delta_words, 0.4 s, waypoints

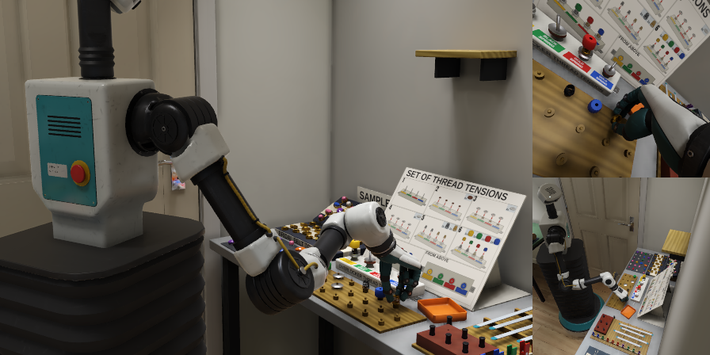R 293 579 1447, 0 100 0, 86 0 50, 15, tips 15 30 125, 24 59 126, 7 60 126, -10 42 59, -21 41 54. Base. Camera 617, 0 20 98, 100 1 0

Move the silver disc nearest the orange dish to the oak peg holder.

R right 6 up 73 away 17 ccw 3 open 22t500491499i499514499m500512499r500498506l501498505 B500500500
